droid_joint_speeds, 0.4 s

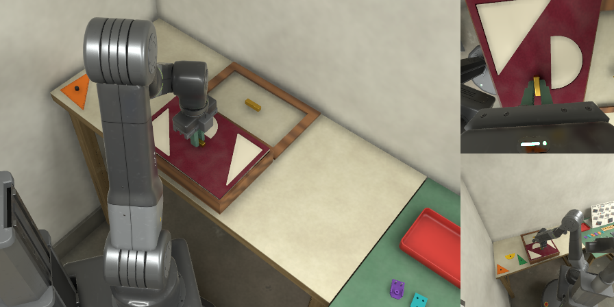R joints -71 26 106 -1 45 -54, 252 344 74, 2 3 -100, 82 58 4, 11. Torso joints 370. Base. Camera 109 -518 1148, 16 59 -79, 97 -25 0

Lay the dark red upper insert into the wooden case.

[0.01, 0.14, -0.04, 0.02, 0.00, -0.02, 1.00, 0.000, 0.000, 0.000, 0.000]
